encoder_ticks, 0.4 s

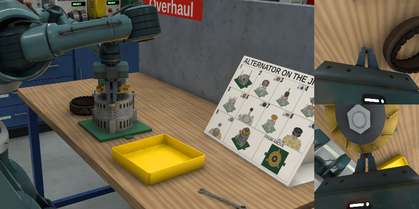R joints 102 24 -106 116 -85 76 -163, 357 -48 137, 0 0 -100, 95 -30 0, 9. L joints 92 44 -119 94 -90 62 118, 470 243 12, -1 0 -100, -93 37 0, 9. Torso joints 406. Base. Camera -105 -1289 547, 43 85 -31, 89 -45 1
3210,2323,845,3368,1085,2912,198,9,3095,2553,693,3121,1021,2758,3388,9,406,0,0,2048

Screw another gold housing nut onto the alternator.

3222,2322,828,3370,1092,2895,589,0,3140,2575,708,3162,1039,2803,3311,0,406,0,0,2048
